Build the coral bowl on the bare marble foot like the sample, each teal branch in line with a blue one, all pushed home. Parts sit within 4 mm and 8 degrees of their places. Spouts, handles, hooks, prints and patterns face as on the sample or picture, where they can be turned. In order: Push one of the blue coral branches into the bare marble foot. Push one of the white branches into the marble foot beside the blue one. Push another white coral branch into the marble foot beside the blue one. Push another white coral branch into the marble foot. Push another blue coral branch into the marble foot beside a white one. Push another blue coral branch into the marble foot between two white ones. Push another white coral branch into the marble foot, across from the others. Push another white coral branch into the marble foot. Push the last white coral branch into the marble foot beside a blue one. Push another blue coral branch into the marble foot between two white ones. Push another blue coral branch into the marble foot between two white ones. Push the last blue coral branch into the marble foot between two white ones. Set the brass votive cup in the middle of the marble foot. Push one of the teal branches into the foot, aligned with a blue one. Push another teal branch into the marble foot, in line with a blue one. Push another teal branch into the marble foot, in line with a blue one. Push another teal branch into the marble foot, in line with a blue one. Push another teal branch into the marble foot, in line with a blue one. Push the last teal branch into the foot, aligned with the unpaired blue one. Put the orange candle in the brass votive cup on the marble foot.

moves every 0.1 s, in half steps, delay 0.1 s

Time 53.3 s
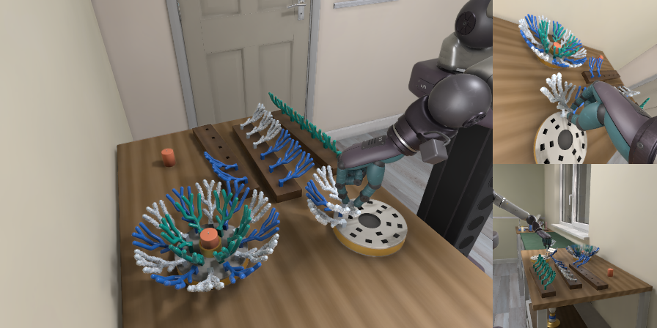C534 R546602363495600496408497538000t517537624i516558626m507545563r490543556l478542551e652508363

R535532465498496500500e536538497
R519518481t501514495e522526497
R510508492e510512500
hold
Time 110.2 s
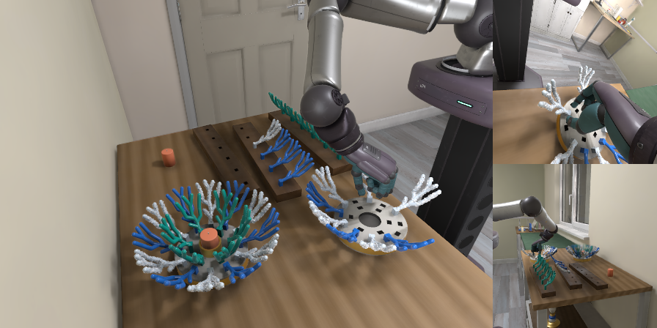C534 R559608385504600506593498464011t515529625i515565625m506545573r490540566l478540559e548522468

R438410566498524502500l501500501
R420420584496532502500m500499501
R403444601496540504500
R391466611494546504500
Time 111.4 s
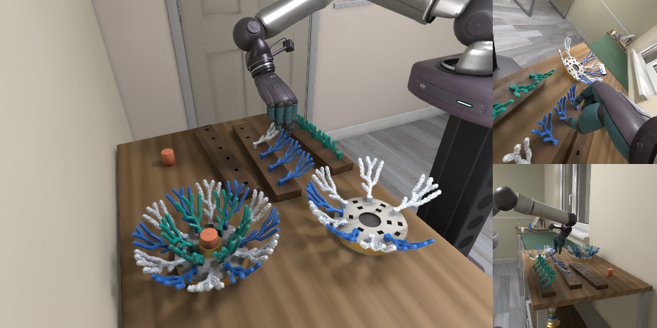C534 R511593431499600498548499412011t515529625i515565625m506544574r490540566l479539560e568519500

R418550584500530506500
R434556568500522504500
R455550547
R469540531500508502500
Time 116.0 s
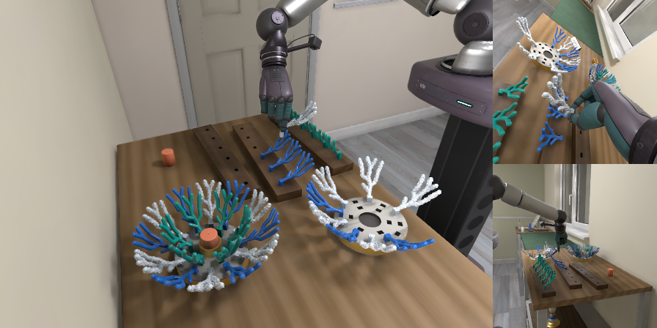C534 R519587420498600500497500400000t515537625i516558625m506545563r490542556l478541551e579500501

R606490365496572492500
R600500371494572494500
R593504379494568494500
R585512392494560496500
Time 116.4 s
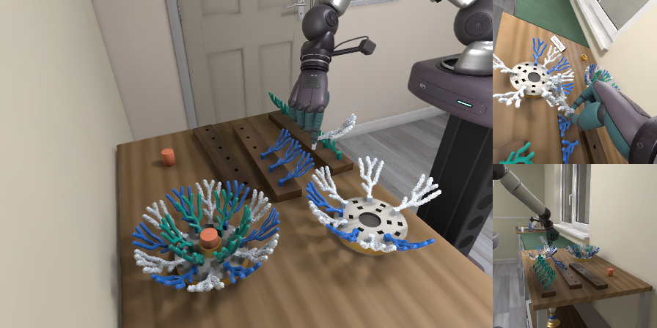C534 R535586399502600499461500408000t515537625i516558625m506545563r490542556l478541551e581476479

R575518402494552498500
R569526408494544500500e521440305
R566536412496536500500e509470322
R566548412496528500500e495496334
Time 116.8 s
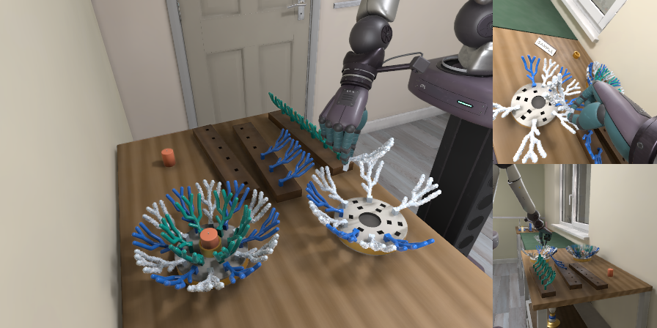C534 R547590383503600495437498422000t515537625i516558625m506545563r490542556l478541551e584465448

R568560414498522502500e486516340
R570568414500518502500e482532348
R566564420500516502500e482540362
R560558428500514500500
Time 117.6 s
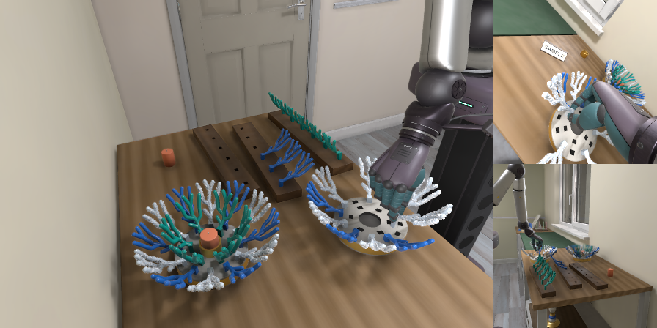C534 R564606360502600493424497436000t515537625i516558625m506545563r490542556l478541551e580473412

hold
hold
hold
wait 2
R500498502
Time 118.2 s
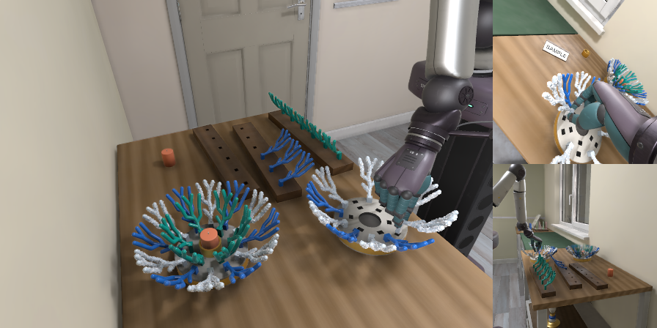C534 R565607359502600493423497436000t515537625i516558625m506545563r490542556l478541551e580474411

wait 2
R502500506500496500500
R502502508502494498500
R506506510502490498500
R506508510502488498500
R506510508502490498500
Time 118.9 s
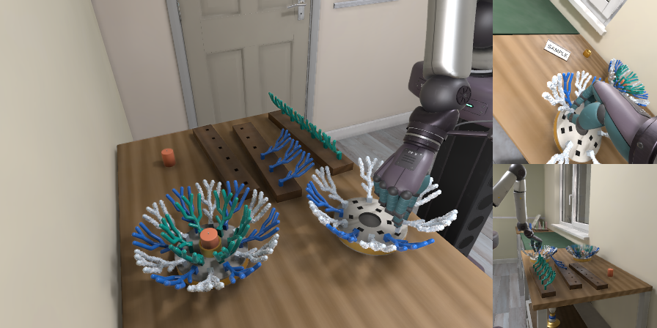C534 R565608360503600494425498433000t515537625i516558625m506545563r490542556l478541551e579474412

R504512506
R502512504
R502512502
R500510502
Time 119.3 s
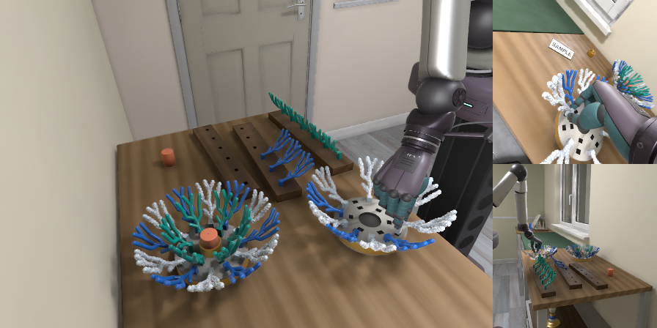C534 R566610361504600495428500431000t515537625i516558625m506545563r490542556l478541551e577476412

R500508502
hold
R502502502
hold
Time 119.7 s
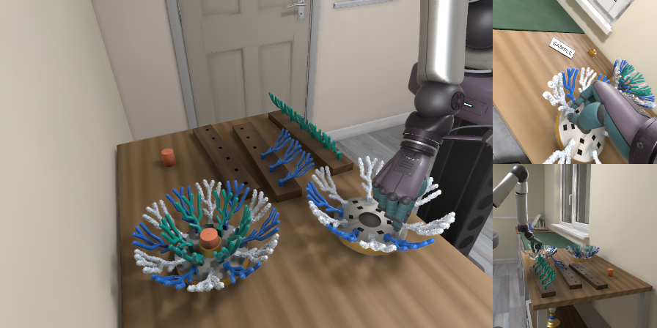C534 R566611361504600495428500431000t515537625i516558625m506545563r490542556l478541551e576476412

hold
R502506502t503521491i504480491r499501500
R502512502t503525489i504476489
R504520504i504475489
R504528504i501475488
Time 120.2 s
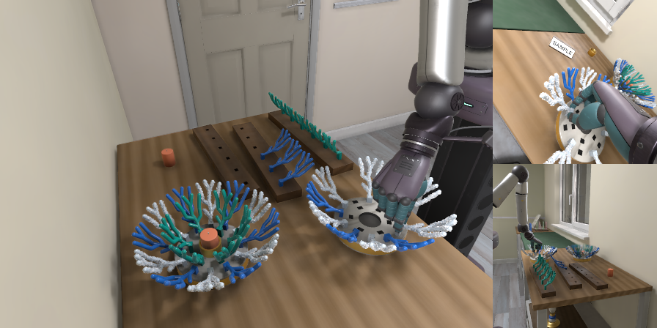C534 R566612361504600495428499431000t516538624i520558625m506545563r490543556l478541551e575477411

R504534504
R504538504
R504538504
R504536504
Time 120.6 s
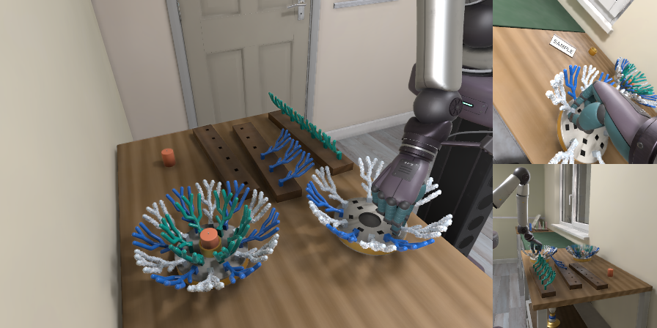C534 R566615361503600495428499431000t514538624i516558625m506545563r490543556l478541551e572481410

hold
hold
hold
hold
R504512504
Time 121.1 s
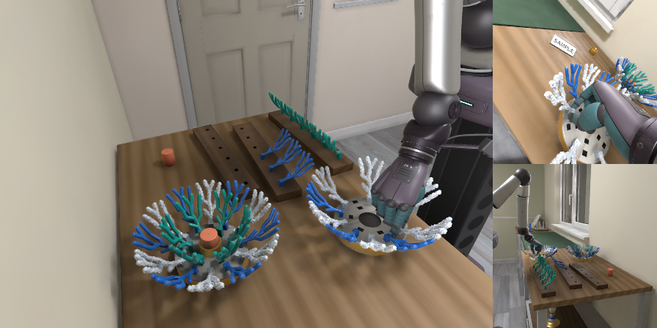C534 R566615361503600494428498431000t514538624i516557625m506545563r490543556l478541551e572481410

R502498504t502519493i503481493
R502494504t501506498i501493498
Rt500499500i500501500
Rt500497500i500503500
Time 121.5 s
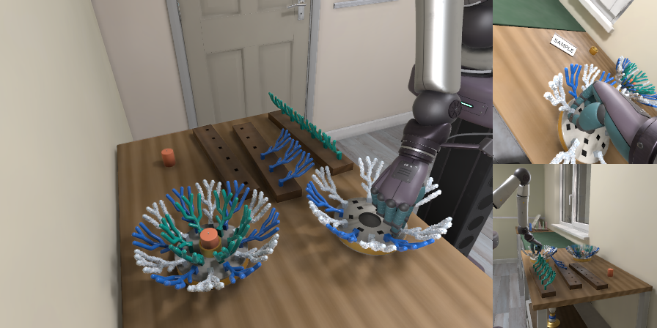C534 R566615361504600495428499431000t514537624i516559625m506545563r490543556l478541551e573480410

Rt500497500
hold
hold
hold
hold
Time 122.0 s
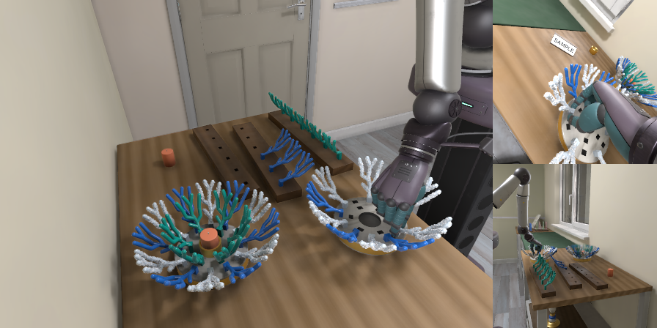C534 R566615361504600495428500431005t514534624i516561625m506545563r490543556l478541551e573480410

hold
R502490502
R500480504t500496500i499503500m500500502r500499501l500499501
R492464512500496500500i499504500m500501504r500498504l500499504
R481450523500492502500t501496500m500500505r500499503l500499503
R461434543500484502500m500498507r500499507l501499506
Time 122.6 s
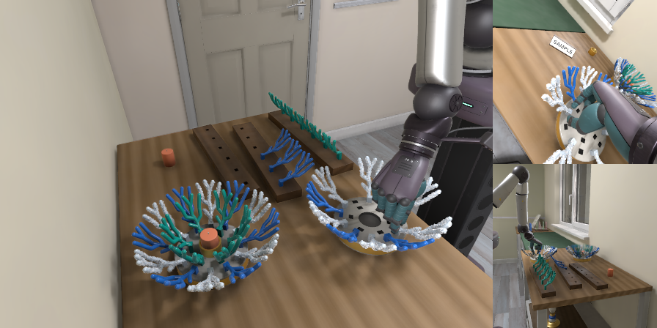C534 R565610362504600496429500430010t514530624i515565625m506546566r490541559l478540554e576476413

R444426562500478502500t501498500m500498506
R432428578502472502500m500500503l501499504
R426436588502470502500m500500502r500500502
R422446590504466502500m500500502r500500502
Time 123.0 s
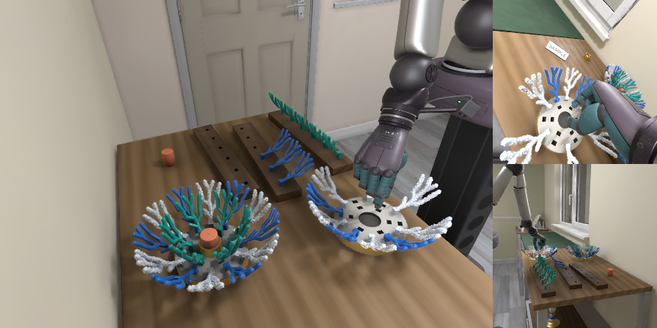C534 R556599372503600496439499421011t515528624i515565626m507544572r490541565l479539559e578468433

R420456590504462504500
R418464590502460504500m500500502
R415472596502454504500
R401480611500446506500
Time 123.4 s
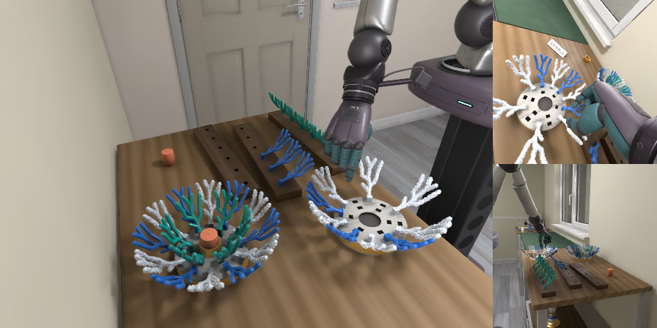C534 R544594385503600499458500409011t515528624i515565626m507543574r490541566l479539559e575474463

R389486625500438508500
R380490633500434508500e491662680
R380494637500434508500
R384502633500436506500
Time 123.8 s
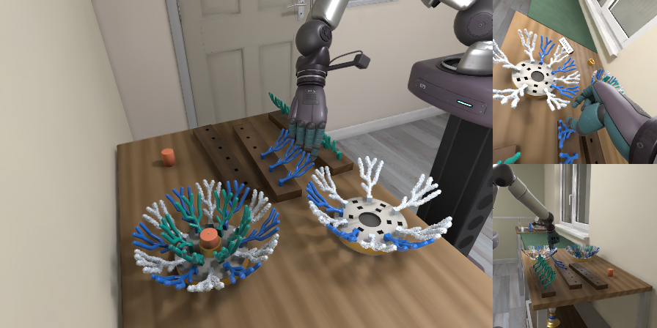C534 R525592404499600500490500400011t515528624i515565626m507543574r490541566l479539559e573498493

R391512627500440506500
R399528617500446504500
R413542604500456504500
R428554586500468502500
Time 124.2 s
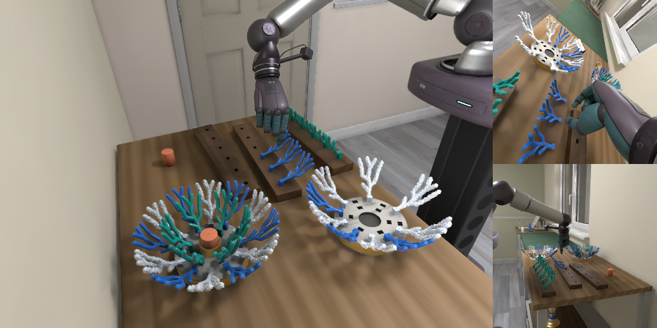C534 R508595423496600499520500402011t515528624i515565626m507543574r490541566l479539559e569515499

R446556566500478502500
R461548545500486502500
R477534529
R488520514
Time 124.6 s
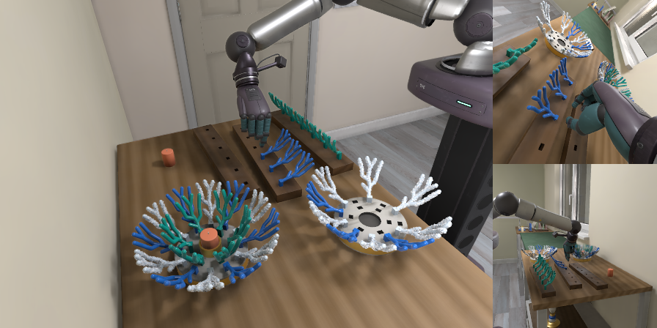C534 R500603432495600498530499405011t515528624i515565626m507543574r490541566l479539559e565524498

R496508506
hold
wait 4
R502498498
hold
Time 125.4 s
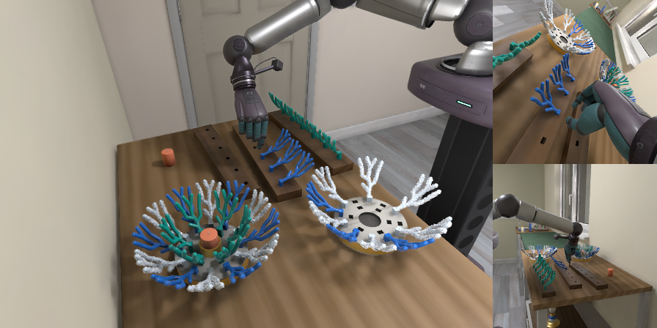C534 R500604433495600498530500405011t515528624i515565626m507543574r490541566l479539559e564525498

hold
R506504500
R510512502
R516526504
R518538506e504522510
R518544506e502530510
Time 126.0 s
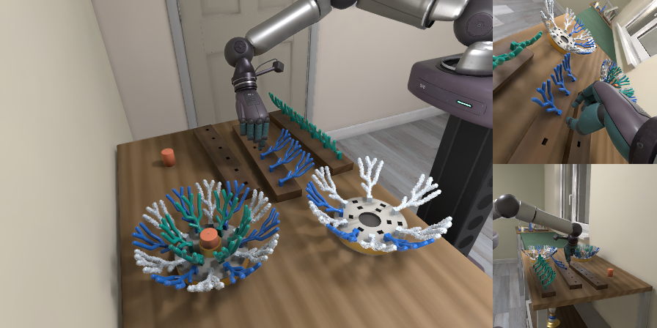C534 R501607433495600498530500405011t515528624i515565626m507543574r490541566l479539559e565526499

R514546504t500504500i501494500
R510538502
R506528502i501494500
Rt500503500i501494500
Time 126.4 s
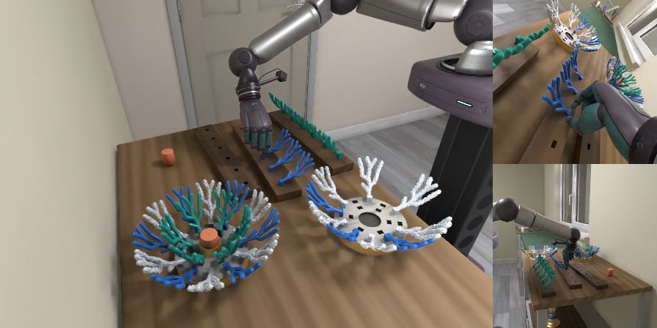C534 R503613434495600498530500405006t515531624i516561626m507543574r490541566l479539559e565530500

Rt500503500i501495500
R502502500i501494500
Rt500503500i500500499
Rt500504499i500494498m500500499
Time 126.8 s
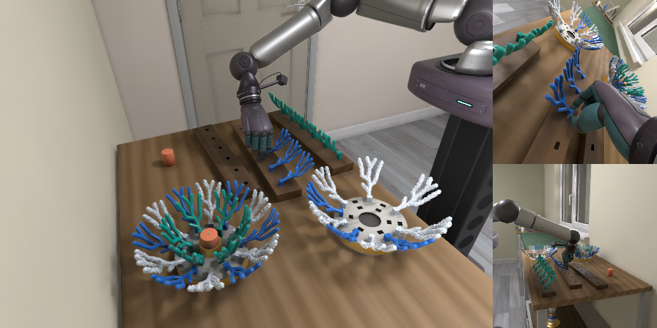C534 R503615434495600498530500405002t515533624i517557626m507543574r490541566l479539559e565531500

Rt500509497i501489496m500500497r500500497l500501498
R502498500t501513495i502484494l501500497
R502492500m500500497r500500497l501501497
R502484500t502514496m500500497r500500497l501501498
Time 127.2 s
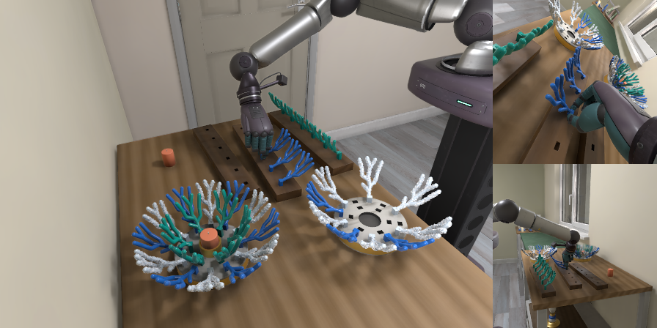C534 R503615434495600498530500405000t515534624i516555625m507544572r490541563l479539557e565531500

R502470500t501514496m500500497l501501498
R504456498502498500500m500500497r500500497l500500498
R510438492502494500500
R519426481500488500500m500500497r500501497l500500498
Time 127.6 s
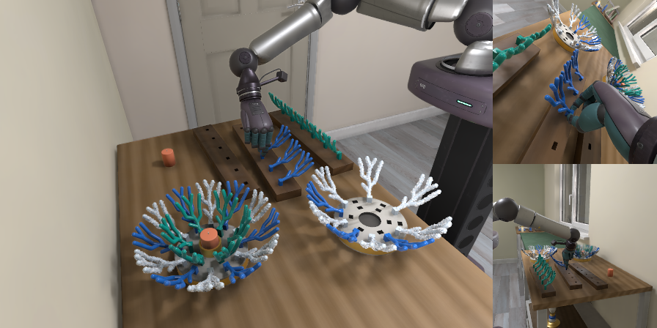C534 R503611434495600498531500405000t515534624i516555625m507544568r490541560l479540554e566527500

R535412465500478498500
R553406449500464496500
R570406430502450496500m500500497r500501498l500501498e489456472
R584414418502438494500e479462461
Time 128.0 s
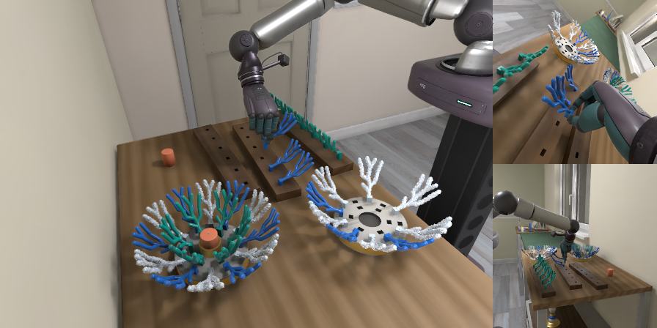C534 R508597429496600498543500410000t515534624i516555625m507544566r490541558l479540553e566519498

R590430411502426494500
R592448411504418494500t502514495m500501499r500501499l500501499
R592468409504412494500
R592484409506408494500
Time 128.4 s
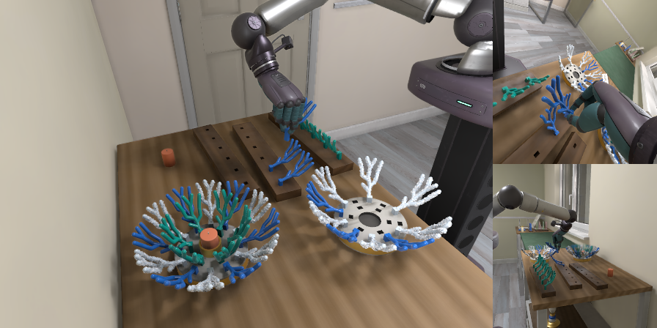C534 R522587415499600498574499433000t515534624i516555625m507544563r490542556l478542551e560515489

R595494405506406494500e441504398
R597500403508406494500e443506388
R595512407508410496500e447512383
R592526413506420496500e453518385
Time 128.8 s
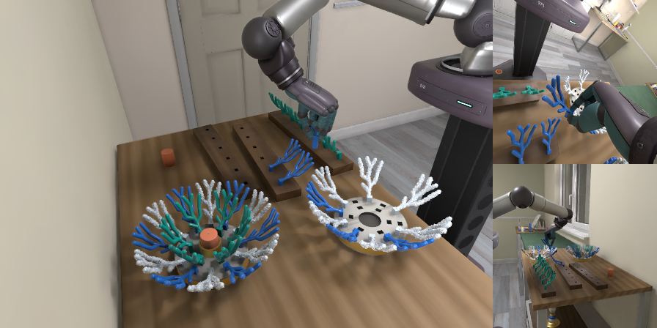C534 R536586400502600502597498477001t515534624i516555625m507545563r490543556l478542551e551515472

R580550424506434498500e459532395
R568572436504450498500
R553588451502466498500
R541590463502478500500
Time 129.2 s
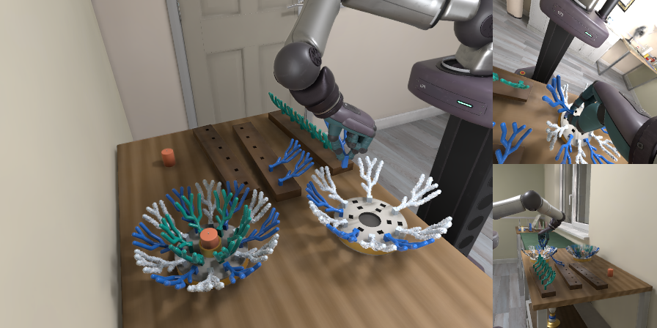C534 R548594389502600506599497513001t515534624i516555625m507545563r490543556l478542551e546520457

R529578475500486500500
R520558483
R512534492
R506516496500498500500
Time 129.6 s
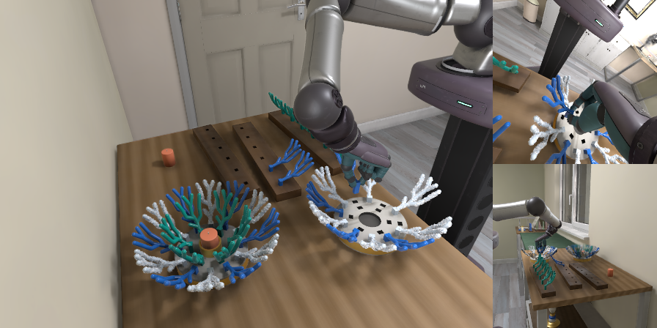C534 R553606384502600507598497521001t515534624i516555625m507545563r490543556l478542551e544526451

hold
hold
R502500502
hold
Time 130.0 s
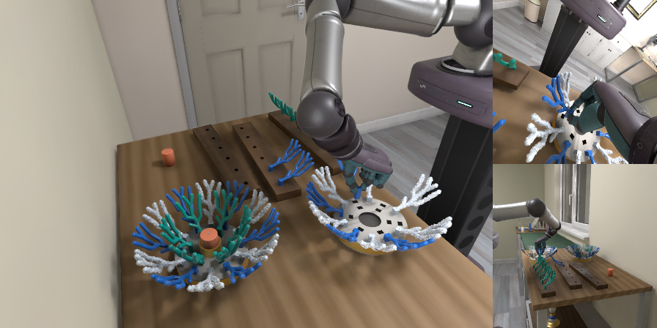C534 R553607384502600507598497521001t515534624i516555625m507545563r490543556l478542551e543526451

hold
hold
hold
R500500504
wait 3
R502498502
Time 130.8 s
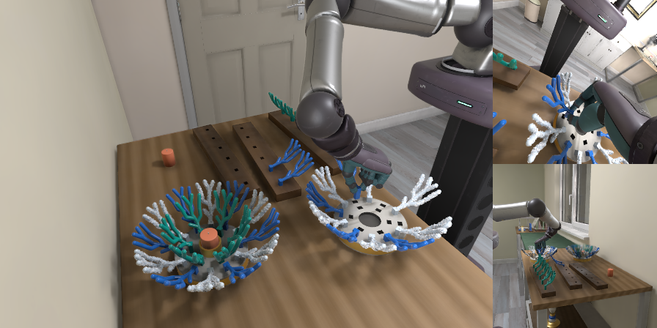C534 R553607384502600507598497521001t515534624i516555625m507545563r490543556l478542551e543526451

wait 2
R500502502498502502500
R500506504
R498512504496502502500
R500514504
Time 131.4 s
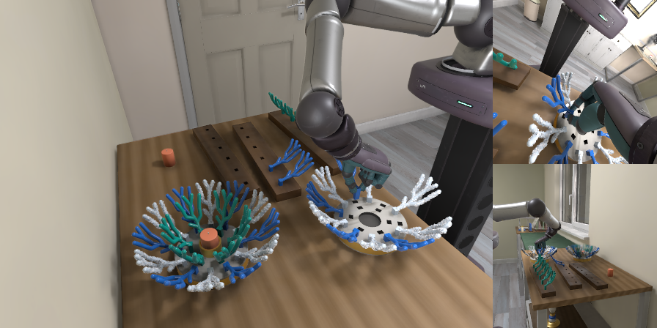C534 R553608385501600506598498520001t515534624i516555625m507545563r490543556l478542551e544527452

R500516504
R502516504
R502514502
R500510502
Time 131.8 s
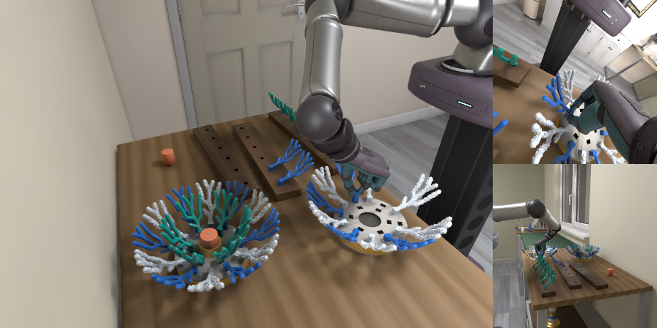C534 R553611385501600505598498520001t515534624i516555625m507545563r490543556l478542551e543528452

hold
hold
hold
R502508500t503517494i503484494
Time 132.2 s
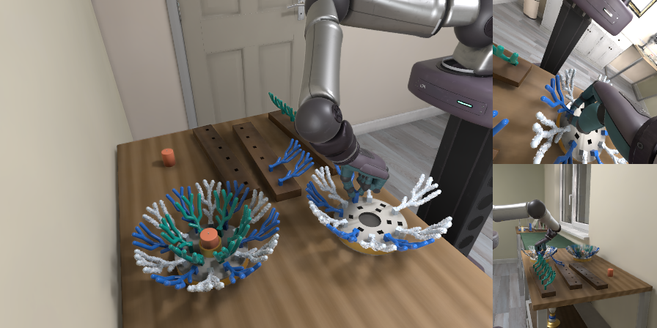C534 R553611385501600505598498520001t515534624i516555625m507545563r490543556l478542551e543528452

R502512500t504524491i504477490
R502522500t504525490i505476489e498518500
R500528500e498522500
R500534502i504475488
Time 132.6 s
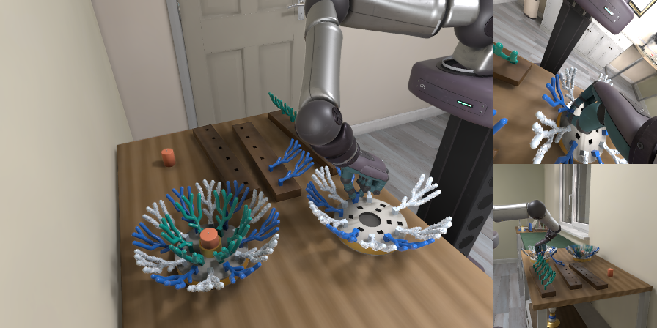C534 R553613385501600505598498520000t515536623i516556626m507545563r490543556l478542551e543530452

R500538502
R500536502
R500532502t503523491i505474488
hold
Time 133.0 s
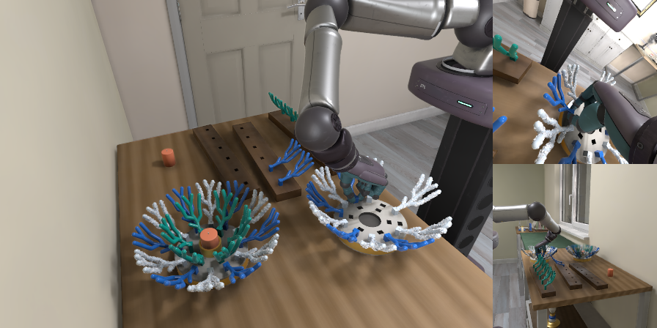C534 R553615385501600505598498520000t515535624i516555625m507545563r490543556l478542551e543531451

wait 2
R498514502
R498498500t502518494i504481492
R500494500t500506499i501493498
Rt500499500i500501500
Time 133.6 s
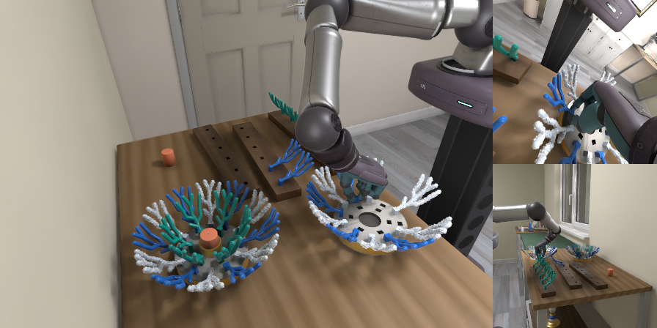C534 R553615385501600506598498520000t515535624i516555626m507545563r490543556l478542551e543531451

Rt500497500i500502500
R502498502t501496499i500503499
hold
Rt500498500
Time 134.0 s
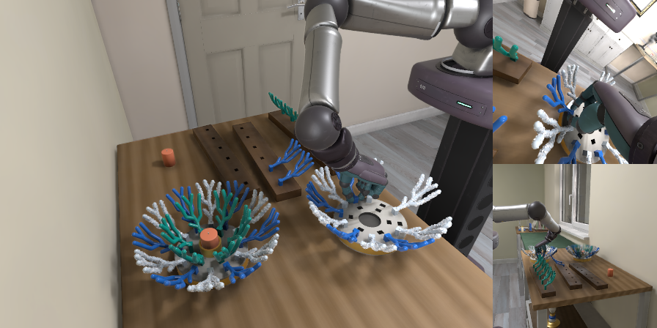C534 R553615385501600505598498520005t515531624i516558625m507545563r490543556l478542551e543530452

Rt499501500i499504500m500499503r500499502l500499502
Rt499501501m500498504r500497504l500499503
Rt500501501m500499507r500498506l501498506
Rr500499504
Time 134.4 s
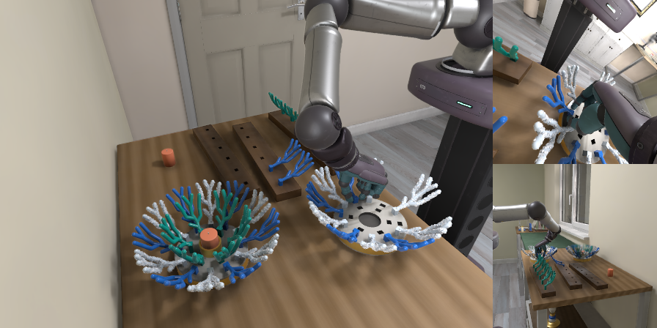C534 R553615385501600505598498520006t515531624i515561625m507543566r490541559l478541553e543530452

Rr500500502
Ri500502501m499500502r500500502l500500502
Rm499500502r500500502
hold
R502498500r500500501
R502492500i499502500m500500501
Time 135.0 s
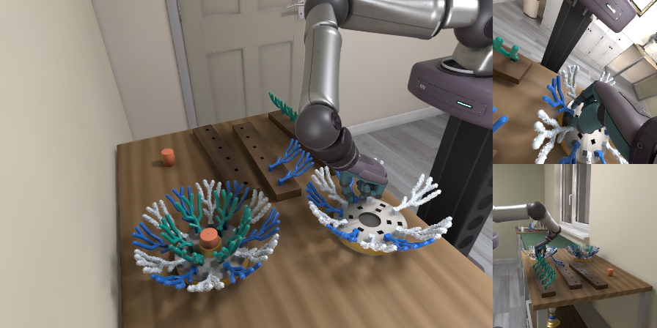C534 R553614385501600505598498520006t515531624i516562626m506543572r490540564l478540558e543530452

R500480502500502500500t500497500i499505500r500500501
R496456506500504500500i499506500m500500502r500500501l500499501e504480516
R488434510500510500500r500500501e507472524
R475412519498520500500i499501500r500500501
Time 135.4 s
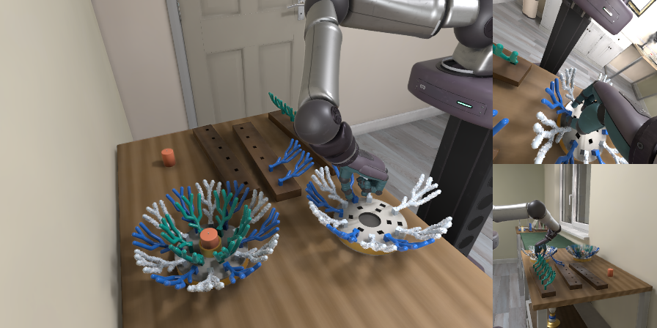C534 R552609385501600505598498518011t515529625i515567626m506543574r490540565l478539559e544527453

R459402531498534500500i500499500l501500501
R443408544496550500500
R427426554496564500500
R416452562494578502500
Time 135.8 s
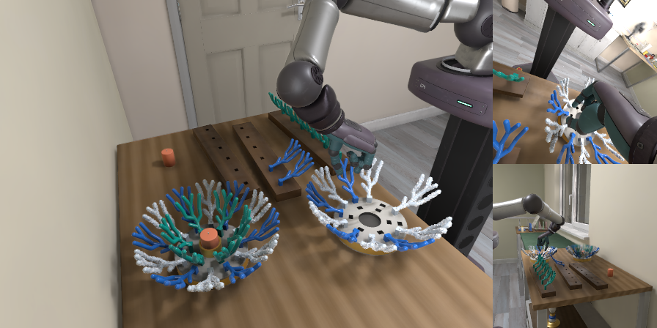C534 R544595390502600503600498496011t515529624i515566626m506543574r490540566l479539560e547520464

R408474567494588502500e541492603
R404488571494594504500e545498603
R402496571494596504500e547502597
R404498571494596506500e548498589
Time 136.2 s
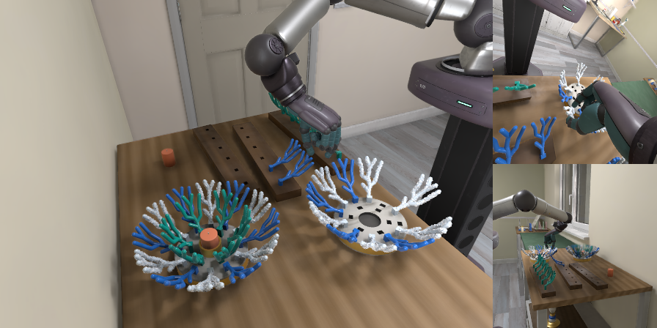C534 R529592401501600499586499449011t515528624i515566626m506543574r490540566l479539560e554519480

R404502571496596506500
R408514569496588506500
R414530564498580506500
R425546554498562506500
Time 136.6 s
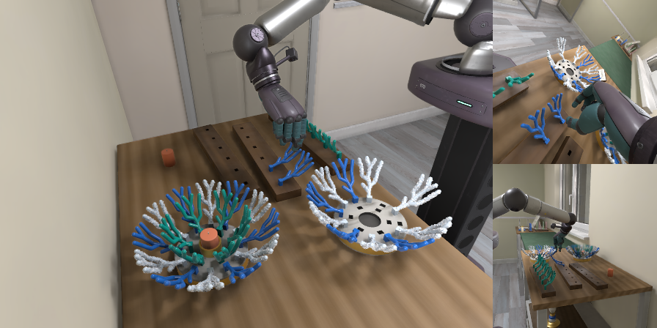C534 R514594411498600498552499415011t515528624i515566626m506543574r490540566l479539560e560518491

R439556544498548504500
R455554531498530504500
R471546523500520502500
R484528512
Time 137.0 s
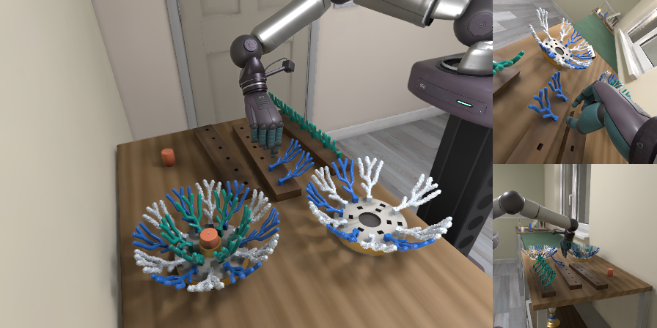C534 R506602417496600498533499405011t515528624i515566626m506543574r490540566l479539560e562522494

hold
hold
hold
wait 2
R502500498
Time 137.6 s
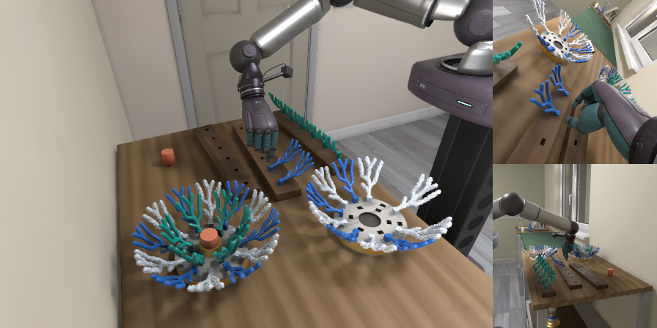C534 R505604418495600498531500405011t515528624i515566626m506543574r490540566l479539560e561523494

hold
R504498496
R504498498
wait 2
R504506502
R508514504
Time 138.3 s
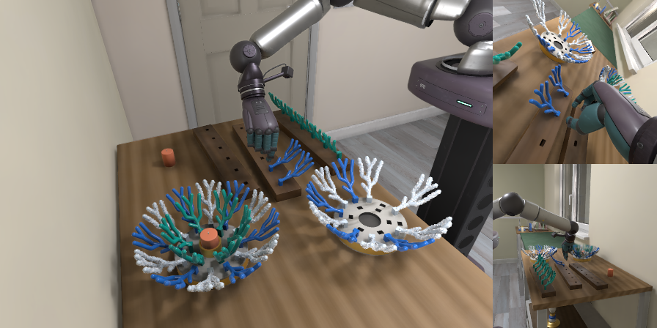C534 R505604418495600498531500405011t515528624i515566626m506543574r490540566l479539560e561523494

R514528506
R516538508e504526512
R516544508
R514544508t500505500i500494500
